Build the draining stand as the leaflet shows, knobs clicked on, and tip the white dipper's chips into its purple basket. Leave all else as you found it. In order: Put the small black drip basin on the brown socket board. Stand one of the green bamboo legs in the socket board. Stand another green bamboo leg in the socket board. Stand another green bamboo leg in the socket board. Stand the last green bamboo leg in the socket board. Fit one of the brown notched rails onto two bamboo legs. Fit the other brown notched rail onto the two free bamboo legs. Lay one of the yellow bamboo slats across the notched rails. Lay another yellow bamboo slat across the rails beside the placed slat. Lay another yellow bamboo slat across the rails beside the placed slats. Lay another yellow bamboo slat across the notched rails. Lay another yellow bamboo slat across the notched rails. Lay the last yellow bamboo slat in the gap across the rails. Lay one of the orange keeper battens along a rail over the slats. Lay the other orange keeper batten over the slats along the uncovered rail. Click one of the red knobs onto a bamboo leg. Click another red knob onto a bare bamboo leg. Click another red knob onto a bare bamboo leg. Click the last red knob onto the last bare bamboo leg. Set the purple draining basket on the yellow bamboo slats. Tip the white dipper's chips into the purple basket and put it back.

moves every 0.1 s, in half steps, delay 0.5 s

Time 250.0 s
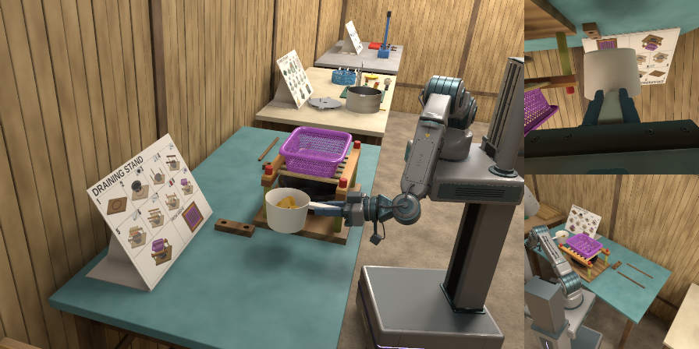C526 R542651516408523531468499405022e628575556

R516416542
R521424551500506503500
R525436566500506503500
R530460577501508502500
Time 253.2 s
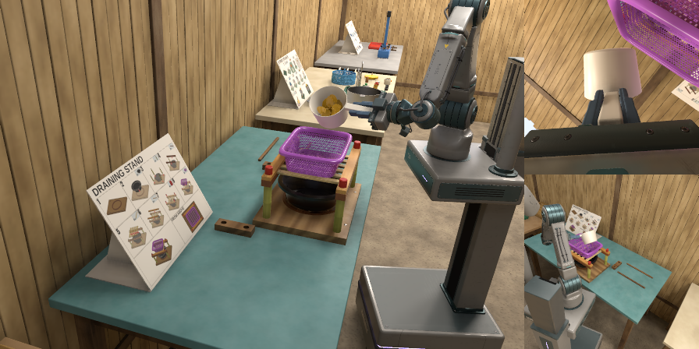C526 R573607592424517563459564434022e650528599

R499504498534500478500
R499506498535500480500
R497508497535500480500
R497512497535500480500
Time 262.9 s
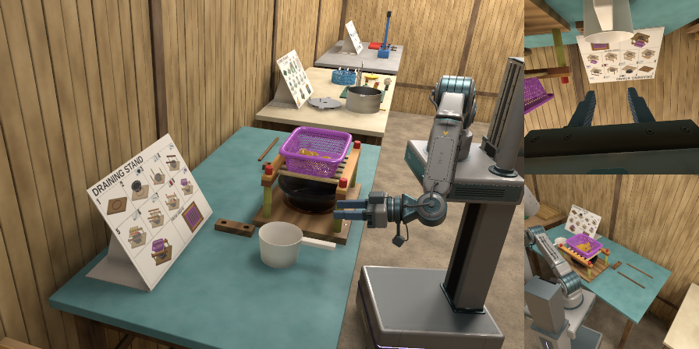C526 R553649503406522528471499404046e632581550

hold
hold
hold
hold
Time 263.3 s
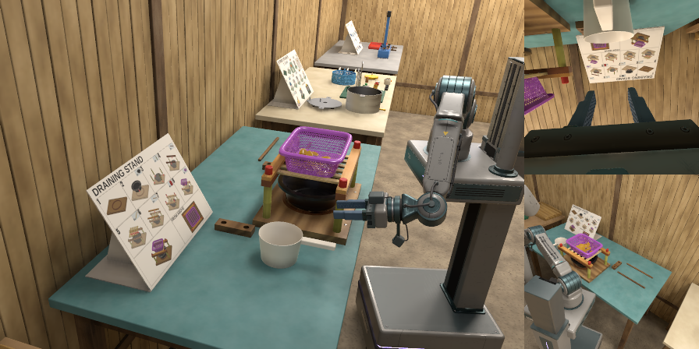C526 R553649503406522528471499404046e632581550

done
